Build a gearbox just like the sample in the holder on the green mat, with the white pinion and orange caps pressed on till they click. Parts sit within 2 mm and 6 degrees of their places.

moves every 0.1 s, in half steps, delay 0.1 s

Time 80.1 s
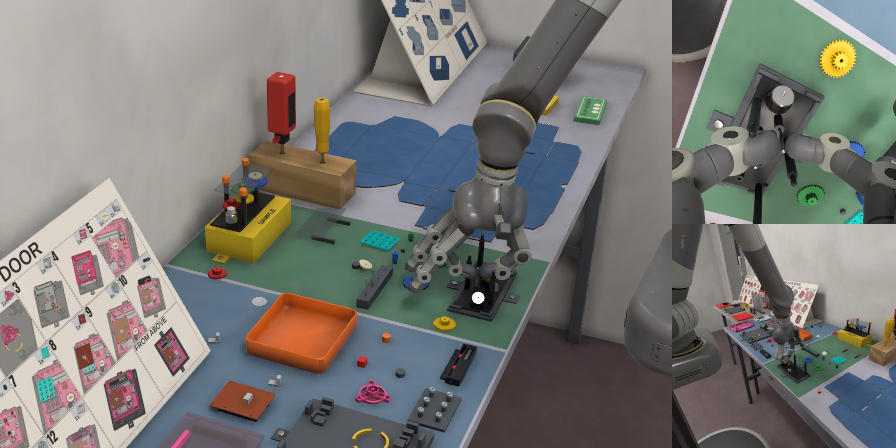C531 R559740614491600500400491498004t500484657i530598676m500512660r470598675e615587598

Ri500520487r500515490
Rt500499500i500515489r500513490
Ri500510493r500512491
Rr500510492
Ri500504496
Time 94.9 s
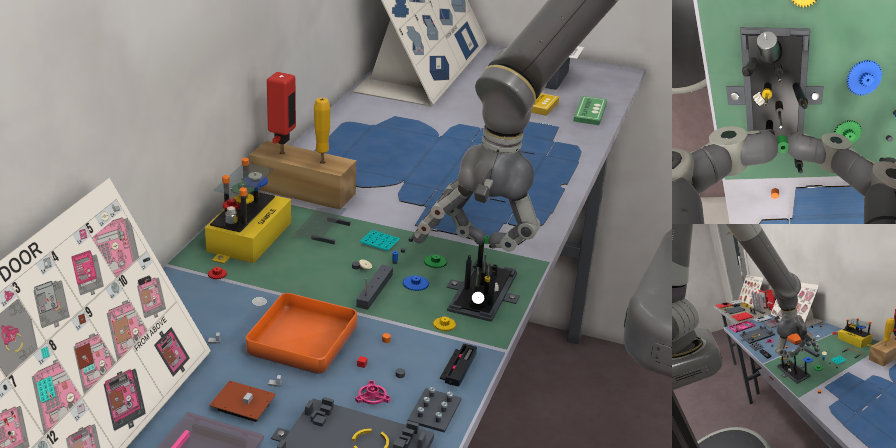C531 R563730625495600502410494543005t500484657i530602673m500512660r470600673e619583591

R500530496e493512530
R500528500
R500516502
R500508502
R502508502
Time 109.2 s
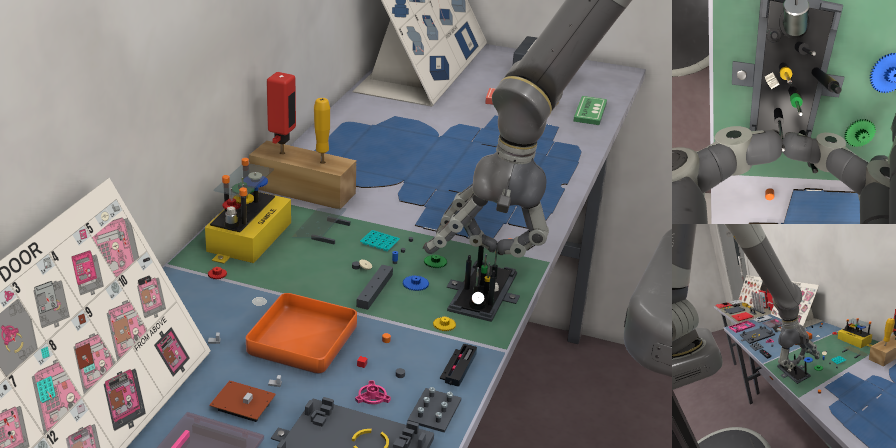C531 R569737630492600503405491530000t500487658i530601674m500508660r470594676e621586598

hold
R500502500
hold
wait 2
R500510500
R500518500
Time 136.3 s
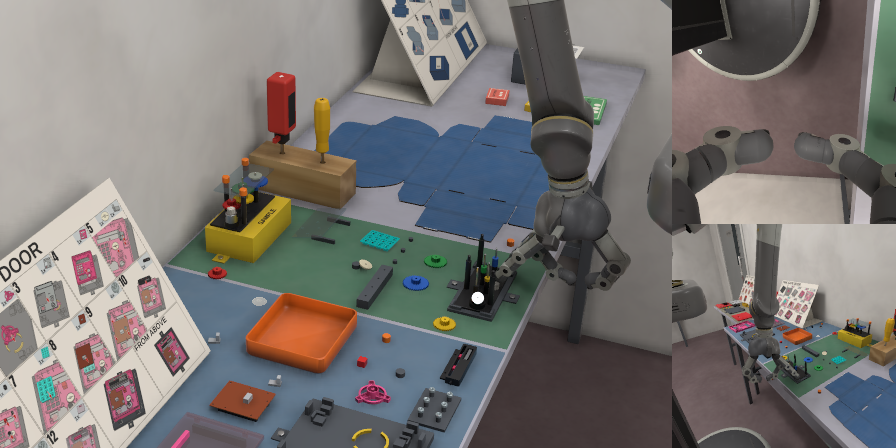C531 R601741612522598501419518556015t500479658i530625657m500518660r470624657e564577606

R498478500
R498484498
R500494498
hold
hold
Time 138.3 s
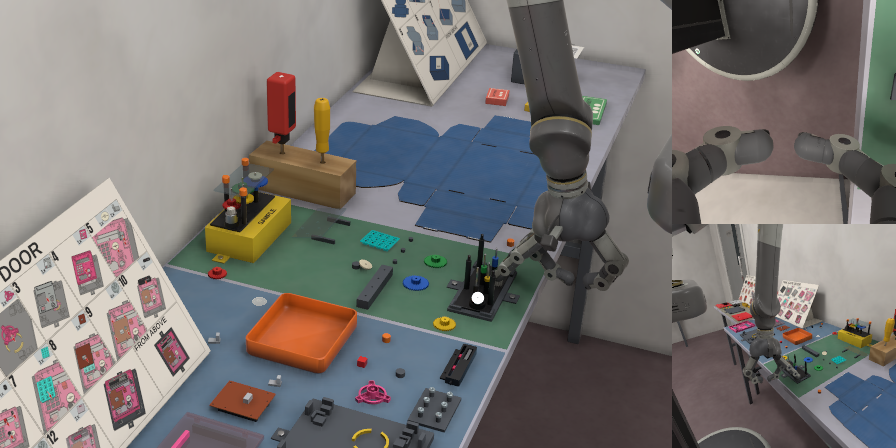C531 R600742613522598502419517556016t500479658i530626656m500518660r470624657e564578606

R506502503
R509502507i500499501
R509500507
R509500507i500499500
R509500511i500500499
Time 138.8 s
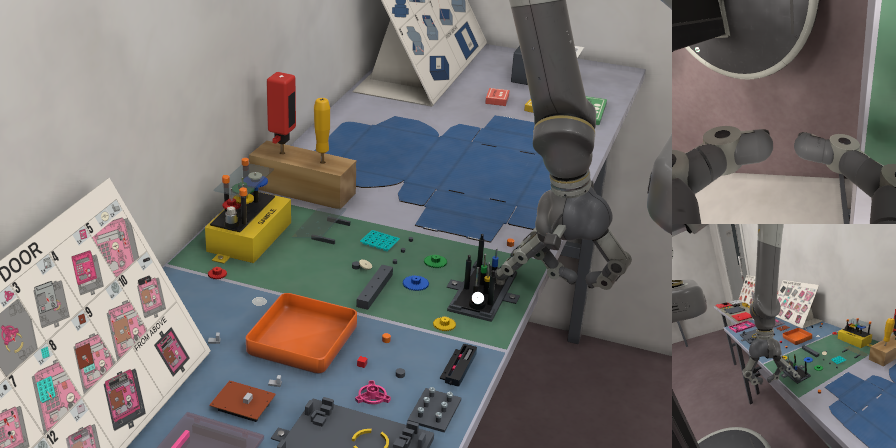C531 R602742614521598502419517556016t500479658i530626656m500518660r470624657e565578607

R509502513i500499500
R507502513i500497502
R505500510i500500501
R503498510i500501500
R503498508i500500501
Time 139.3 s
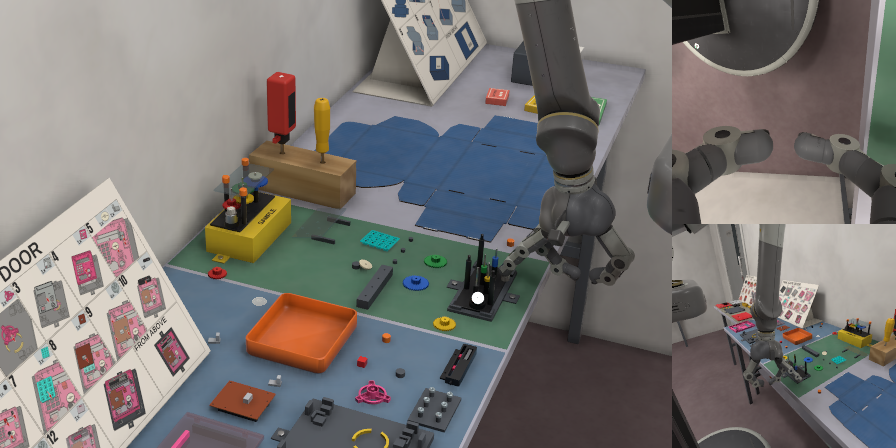C531 R603742617522598502419517556016t500479658i530626656m500518660r470624657e567578610

R502494504i500497503
R502488500i500497502
R504480498i500499501
R504476498i500501499
Ri500504496
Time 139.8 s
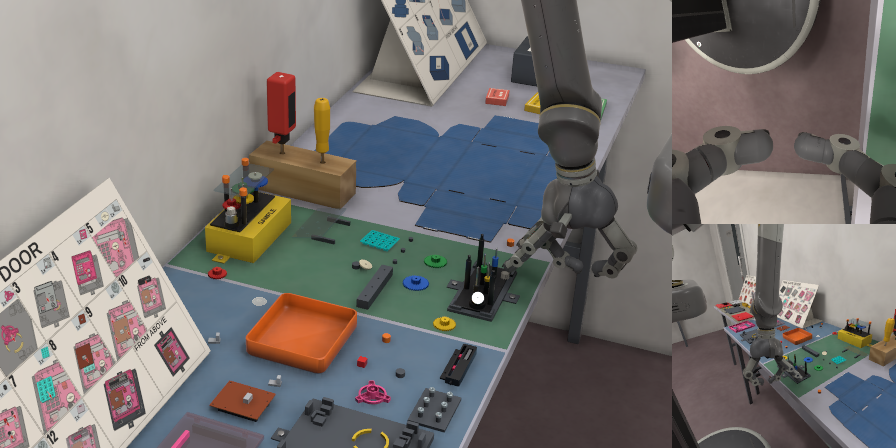C531 R604739618522598501419517556016t500479658i530622660m500518660r470624657e569575610

R500496500i500502498
Ri500502498
Ri500503497
R502496500
R502474500
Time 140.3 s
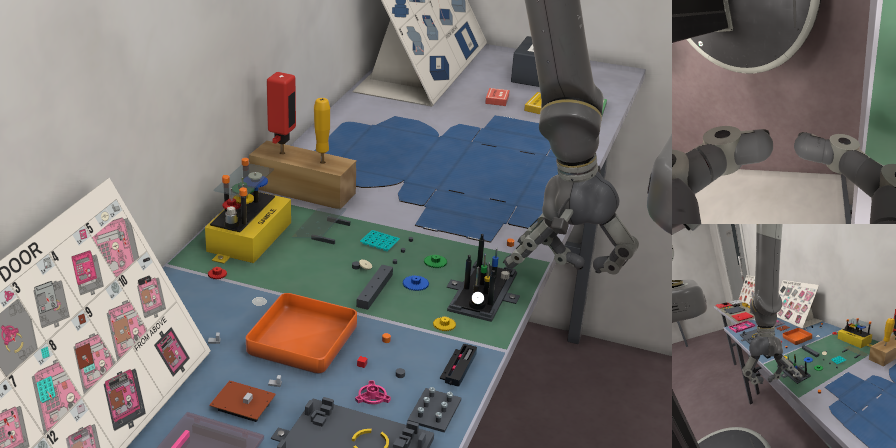C531 R604737618522598501419518556016t500479658i530622659m500518660r470624657e570573610

R500446500500502500500
R492420503500510502500i500504496
R483406507500518504500
R465402515501532508500
R446400521501546512500
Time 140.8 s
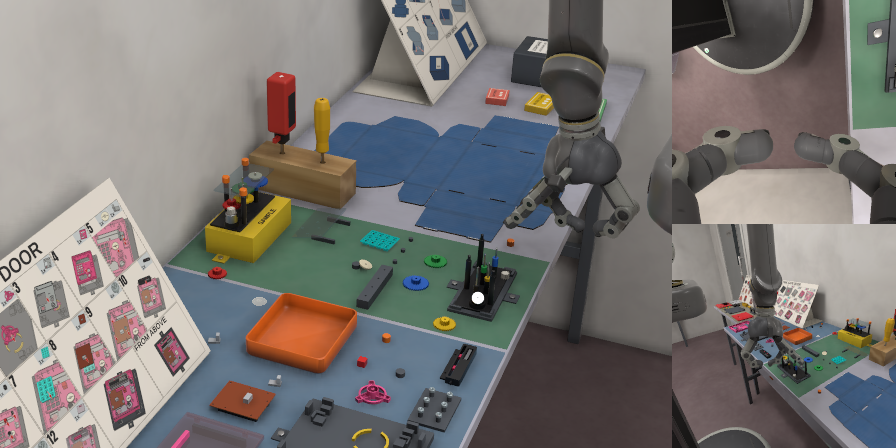C531 R602718619519598500425515564016t500479658i530622659m500518660r470624657e584555606

R431400528501554514500
R425402532503560514500
R421406531505562514500
R423412529505558514500
R438428523505548510500
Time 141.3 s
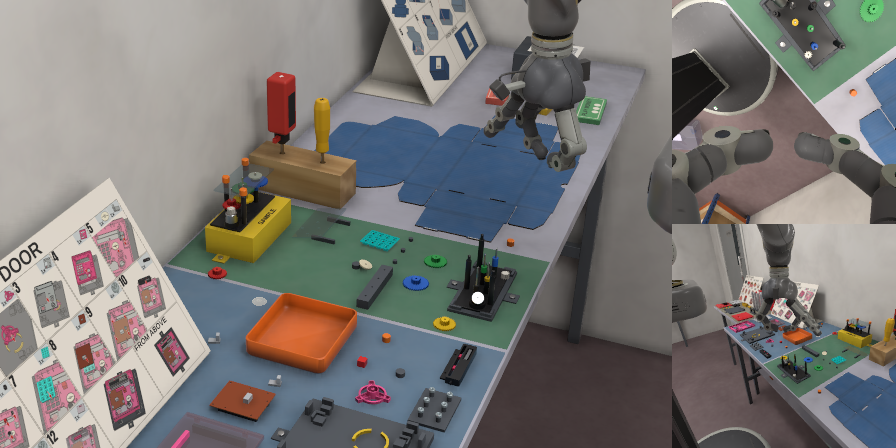C531 R580689627504600498471503596016t500479658i530622659m500518660r470624657e610535590

R454446518503536508500
R471470509501522506500
R488488505
R498498502
hold
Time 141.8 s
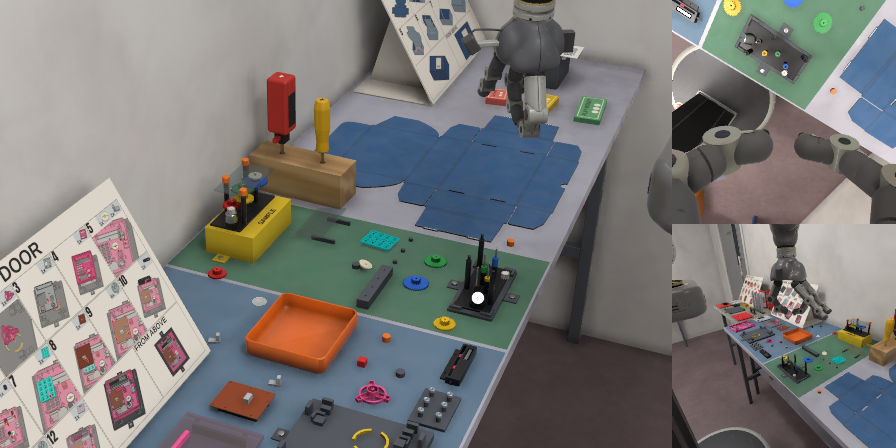C531 R574681629500600500489500599016t500479658i530622659m500518660r470624657e612533585

hold
R500504500
R500512500e498512500
R500522500e500522498
R500532500e502534498
R500540500e500540500
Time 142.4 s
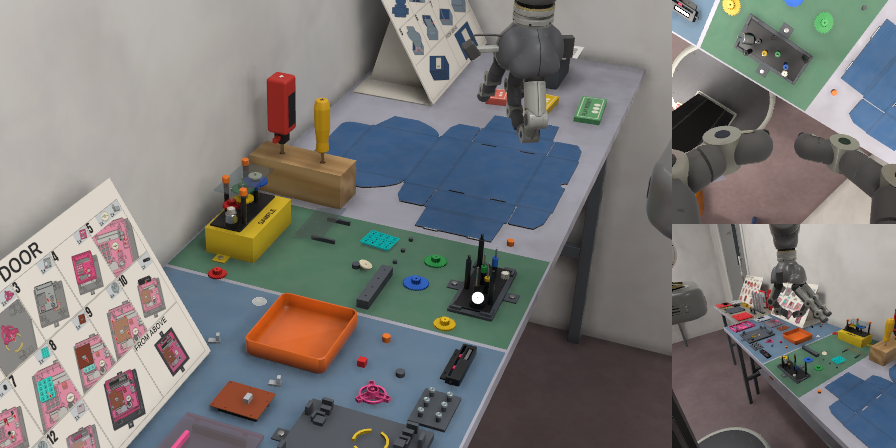C531 R574684629500600500489500599016t500479658i530622659m500518660r470624657e612535585

R500548500e496544504
R498550500e493544505
R500546500e498542504
R500540500e502540500
R500538500e502540498
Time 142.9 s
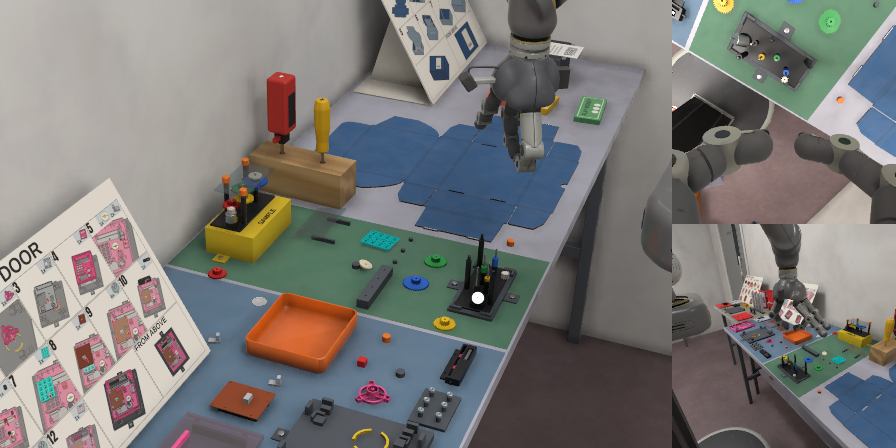C531 R574697629500600500489500599016t500479658i530622659m500518660r470624657e611547586

R500540500e500540498
R500540500e500540498
R500540500e502540500
R500540500e500540500
R500542500e500540500
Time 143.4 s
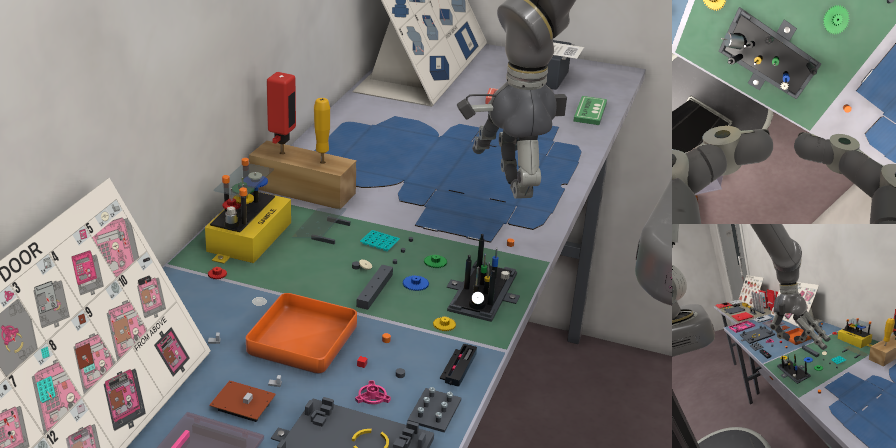C531 R574708629500600500489500599016t500479658i530622659m500518660r470624657e611558586

R500542500e500540500
R500540500e500540498
R500540500e500540498
R500540500e502540500
R500538500e502540498
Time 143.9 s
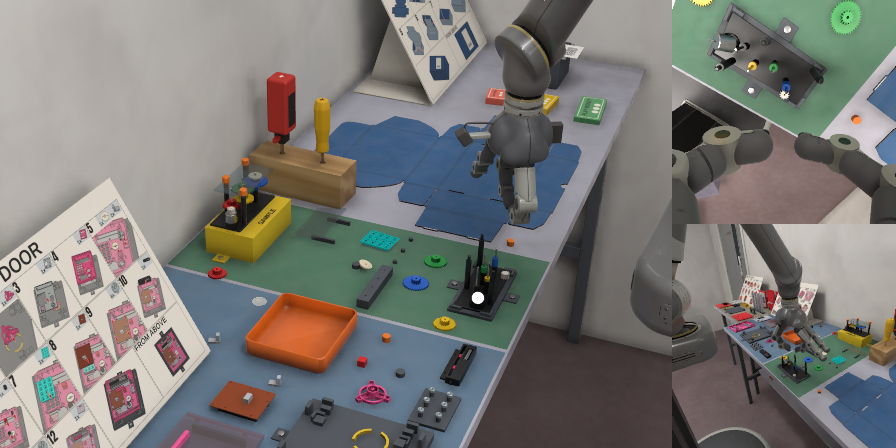C531 R574720629499600500489500599016t500479658i530622659m500518660r470624657e611570586

R500538500e502540498
R500538500e502540498
R500532500e505538494
R500522500e507530493
R500512500e504516496
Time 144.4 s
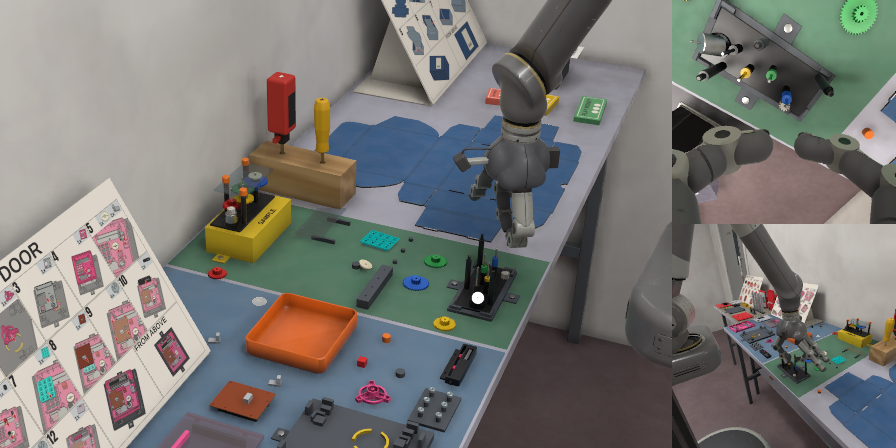C531 R574730629500600500489500599016t500479658i530622659m500518660r470624657e612581586

hold
hold
hold
hold
R502520500
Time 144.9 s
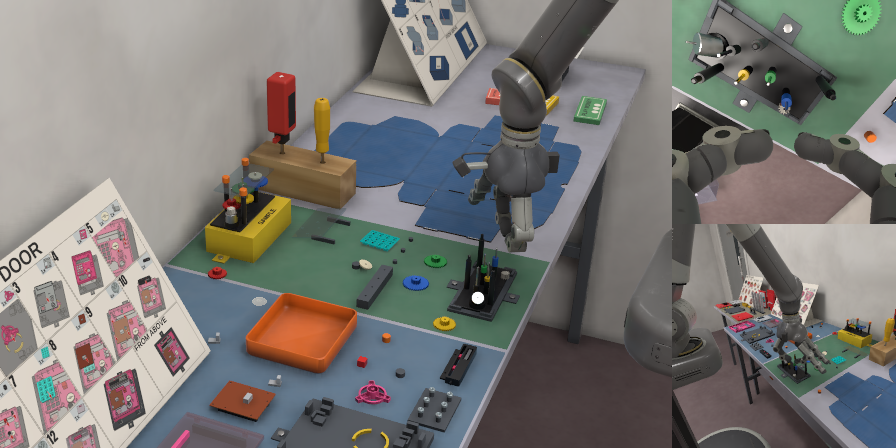C531 R574732629499600500489500599016t500479658i530622659m500518660r470624657e612583585

R502540500
R500544500500500498500
R500538500
R500522500502500500500
hold
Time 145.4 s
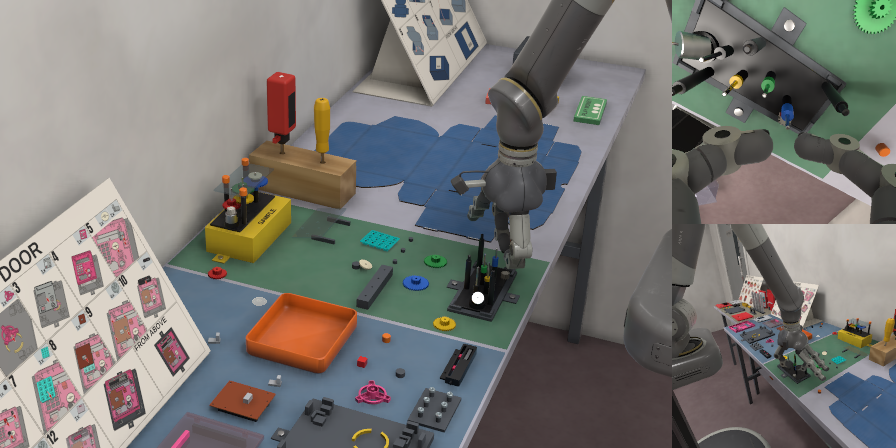C531 R574740629501600500489501599016t500479658i530622659m500518660r470624657e607586591

hold
R500518500
R500536500
R500536502
R500524500500500502500
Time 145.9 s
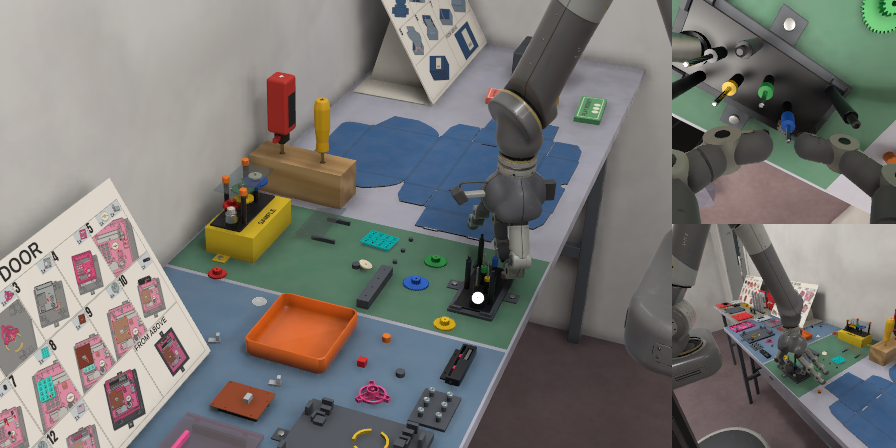C531 R574745629500600500489500599016t500479658i530622659m500518660r470624657e604589594

R500512498
R500504500
hold
hold
Rt500505500i500503498m500495500
hold
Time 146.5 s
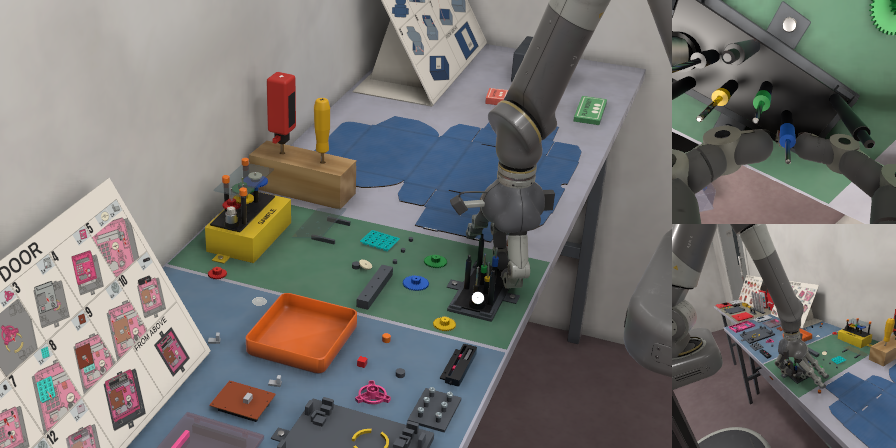C531 R574748630500600500489500599016t500479658i530622659m500518660r470624657e602590597

Rm500495500
Rt500504500m500495500
Rt500503500m500495500
Rt500503500m500495500
Rt500500499i500499501m500498498
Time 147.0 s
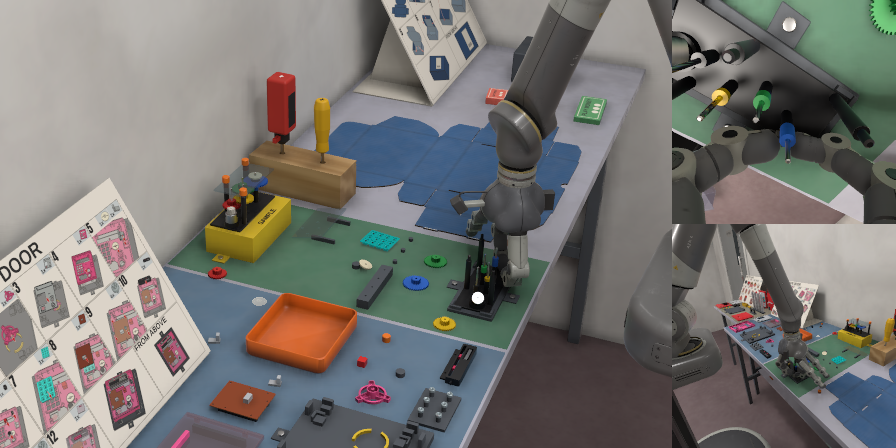C531 R574748630500600500489500599004t500484658i530624657m500512661r470624657e602590596

R500502500t500501498i500494505m500495496r500496503
R500490500i500493506r500493506
R500468500t500503498i500492506m500495498r500493506
R497440494500494500500t500504498i500492506r500492506
R491418485500486500500i500492506m500495498r500492506
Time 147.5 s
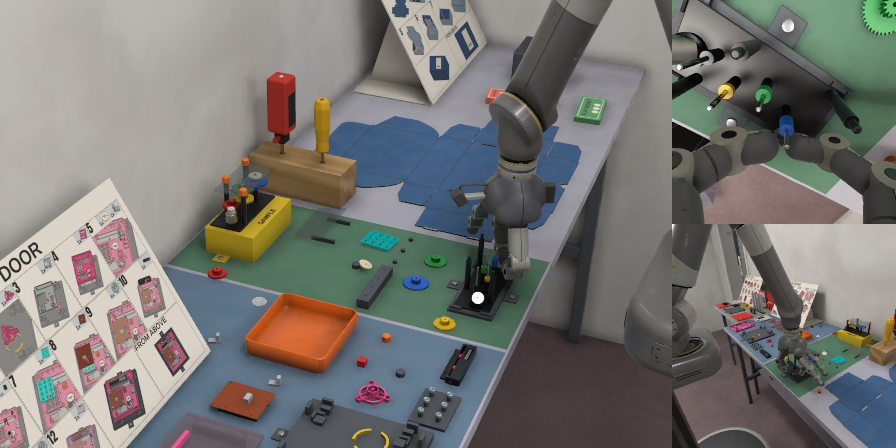C531 R574743629499600500489500599003t500484657i530617663m500511659r470618663e604589594

R477420468500470500500i500492505r500492506
R461446442500450498500i500492505r500492505
R450478429498438498500i500492505r500492505
R450502429498438500500i500492505
R463516445498450500500i500492505r500493504
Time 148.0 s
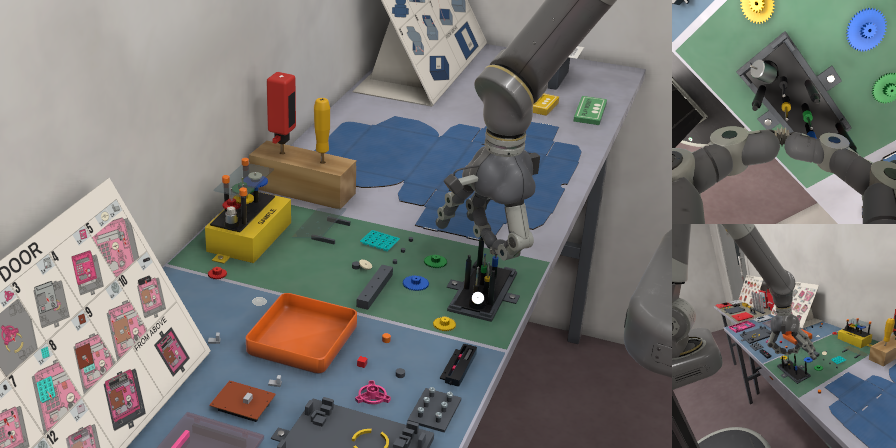C531 R564729616500600500450500587003t500484658i530605671m500511660r470606671e613581580

R477526464498468500500i500492504
R488524481500484500500
R495510493500494500500i500496502r500497501
hold
Ri500498501r500497501
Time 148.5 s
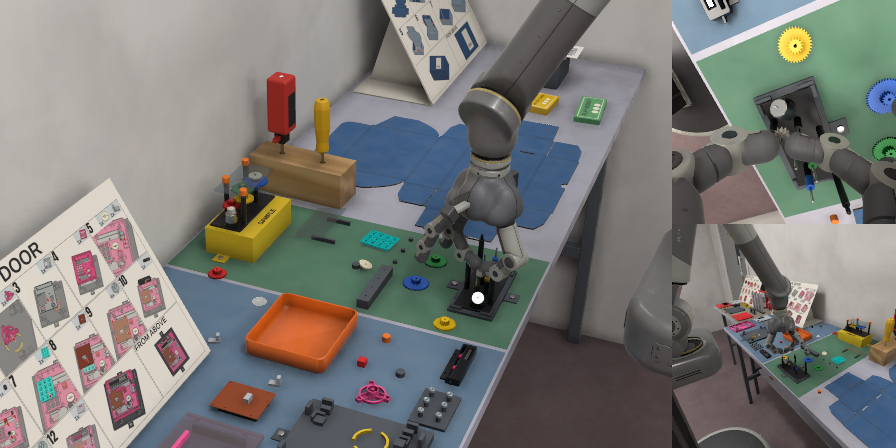C531 R560733609500600500432500574003t500484658i530596676m500511660r470599675e608583581

Rr500496502
hold
hold
R481506508500496502500
R458512516500492502500
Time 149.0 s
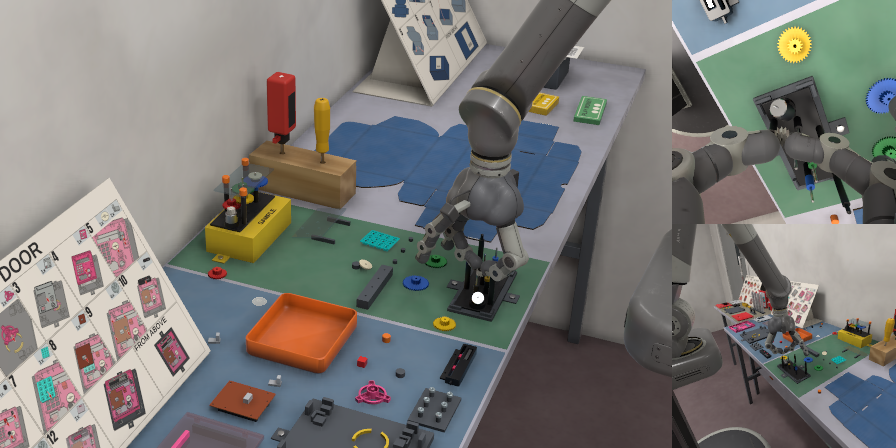C531 R559733609500600500432500574003t500484658i530595676m500511660r470595676e608583581

R434518524500488500500
R415522529500484500500
R403524534500480500500
R401526535500480502500
R405524534502482502500
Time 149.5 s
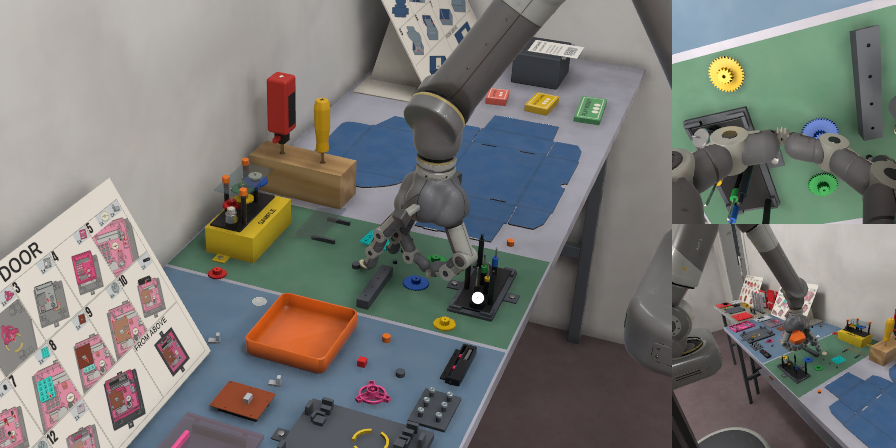C531 R538739617500600499422500563003t500484658i530595676m500511660r470595677e595591590

R417520529502484502500
R436516522502486502500
R456512516502490502500
R479504508
hold
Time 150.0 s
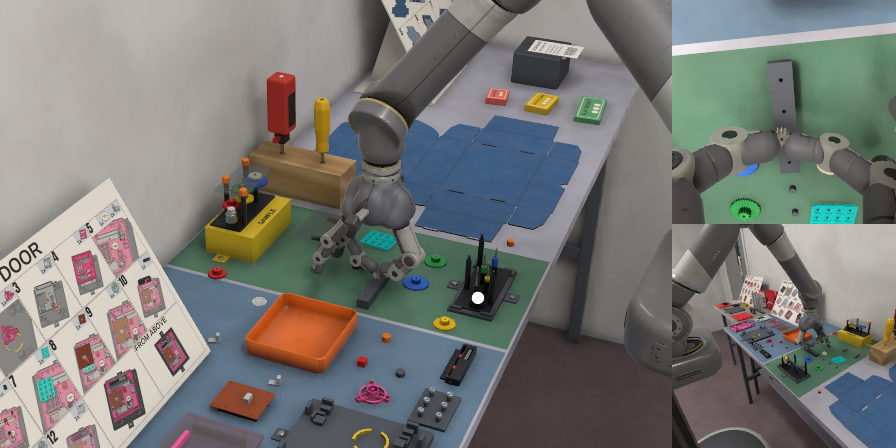C531 R520744623500600500415500552003t500484658i530595676m500511660r470595677e582602597

R502500500500500502500
hold
R500500500
hold
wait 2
R500508502
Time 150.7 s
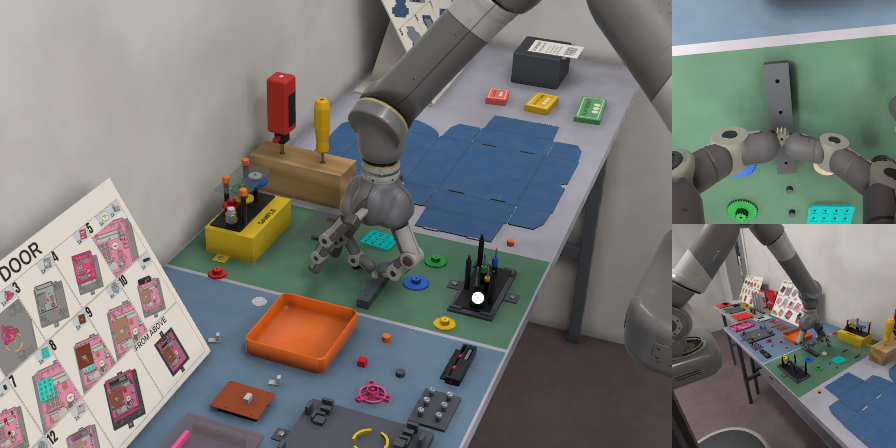C531 R520744623499600500415499552003t500484658i530595676m500511660r470595677e582602597

R500516502
R500516500
R500510500
hold
hold
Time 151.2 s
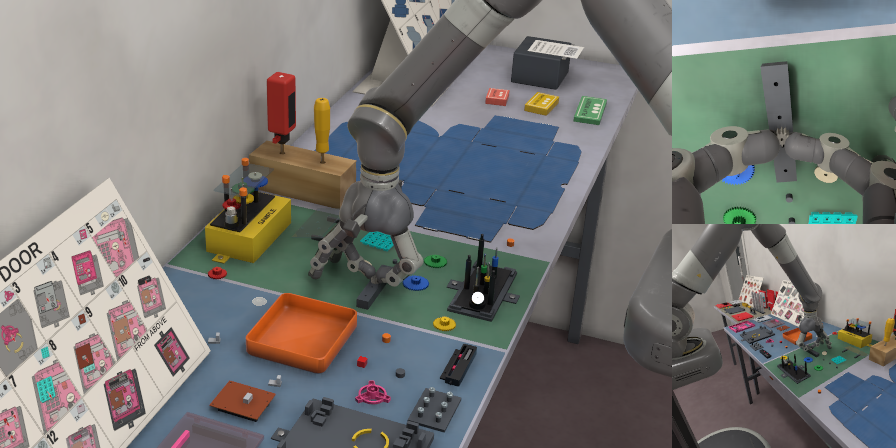C531 R519747624499600500415499552003t500484657i530595676m500511660r470595677e581604598

Rt500502499m500497499
Rt500501500m500499500
Rt500498500m500502500
Rt500497500m500503500
Rt500495500m500504500
Rt500497500i500502499m500504500r500502499
Rt500499500i500516492m500504500r500516491
Ri500522487r500517491
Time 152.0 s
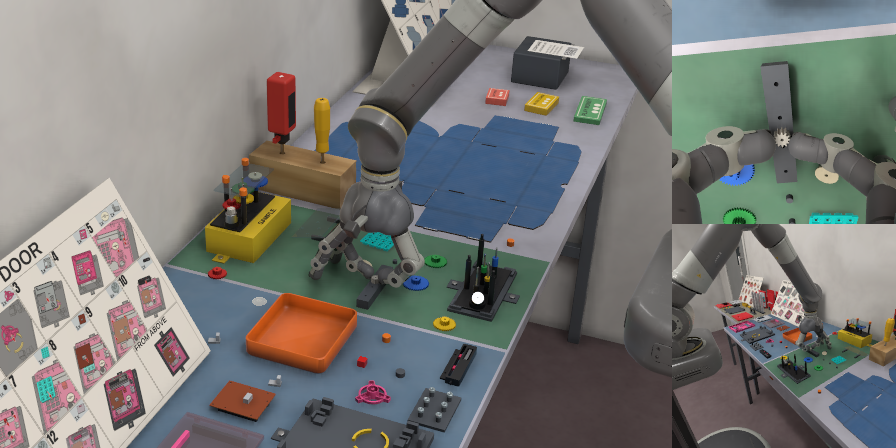C531 R520747624499600500415499552010t500481658i530595676m500514660r470595677e581604598

Ri500522486r500516490
Ri500515489r500515489
Ri500510492r500512491
Ri500505495r500511492
Ri500503497
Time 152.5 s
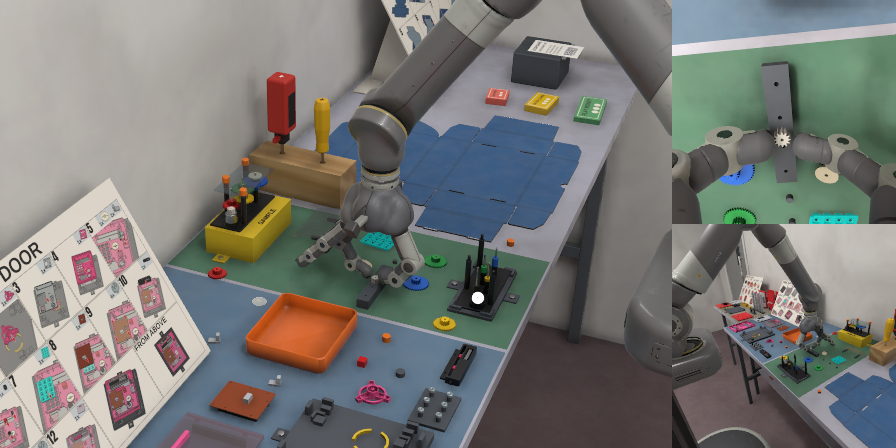C531 R520747624499600500415499552013t500481657i530621660m500517660r470619662e581604598

R504488496502500498500t500493500i500503497m500506500r500502498
R513466493504498498500r500502498
R536460479515494493500e524460456
R570472462529488487500i500505496m500503500e522454432
R589486450540484483500e521456420
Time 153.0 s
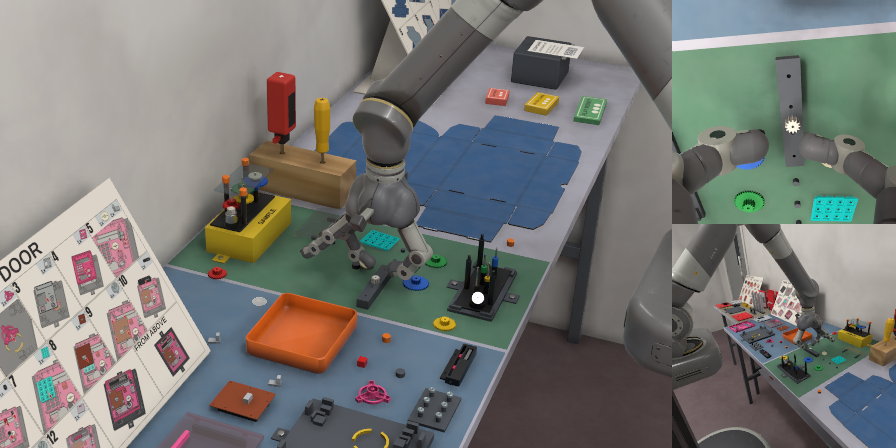C531 R526741621502600508413498550024t500475657i530622660m500523660r470622659e585596589

R591492448542482484500i500503497r500503497e519466423
R591496450541484486500e512476435
R591498450541484486500e505484444
R587498451541484488500e495492439
R563508465531488493500e479504442
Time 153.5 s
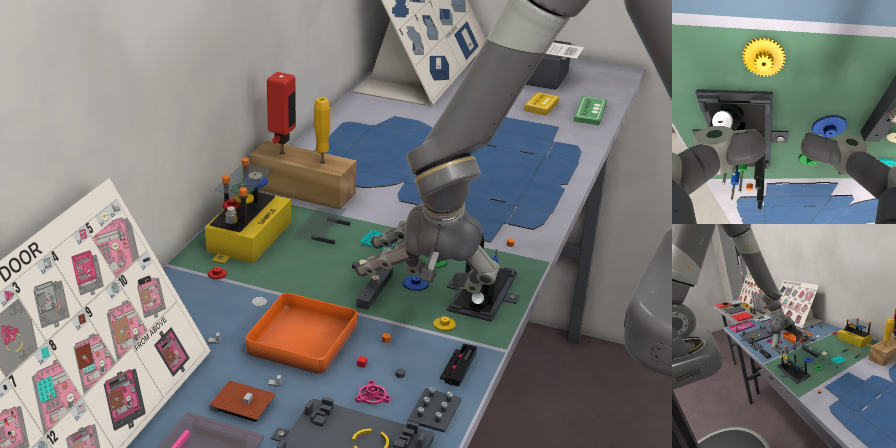C531 R549739609510590541407494535026t500474657i530625656m500524660r470622659e589590575

R540518477520492496500r500504496
R519516490510496495500
hold
hold
hold
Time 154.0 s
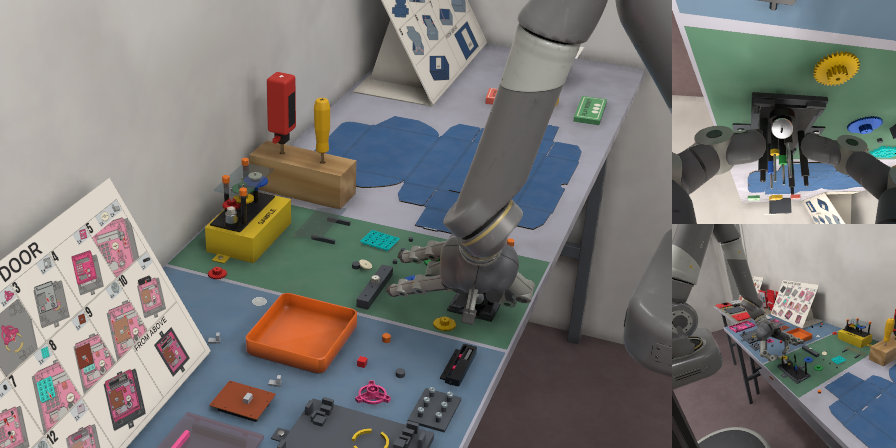C531 R558741604510582557404493528027t500474657i530625656m500524660r470622659e584591565

R503516510
R506530521
R504530520
R503522514
hold
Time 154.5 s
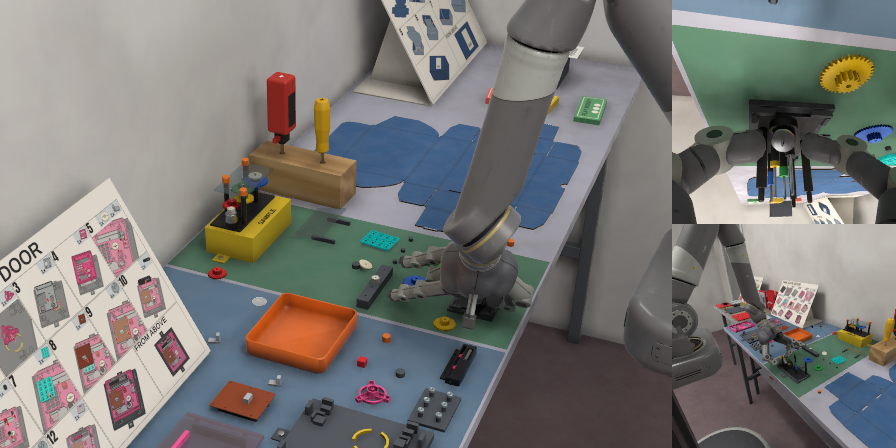C531 R559746607511582557404493528027t500474657i530625656m500524660r470622659e580595567

R500502502
hold
hold
Rt500505500m500495500r500503498
hold
Rm500495500
